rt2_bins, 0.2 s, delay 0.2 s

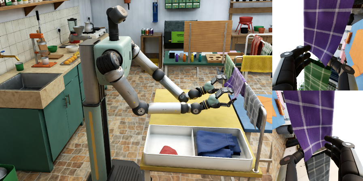R 791 -81 228, 90 0 43, -43 1 90, 39, tips 0 -30 145, 23 27 147, 0 27 147, -23 27 147. L 783 148 231, 90 0 43, 43 0 -90, 38, tips 0 29 145, 23 -27 146, 0 -27 147, -23 -27 147. Base. Camera 504 -1614 869, -18 91 -37, 98 18 -4

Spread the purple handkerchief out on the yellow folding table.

0 129 128 126 128 130 128 205 128 130 128 128 126 128 128 126 128 128 126 128 129 128 126 128 129 128 209 128 125 128 128 130 128 128 130 128 128 130 128 128 128 128
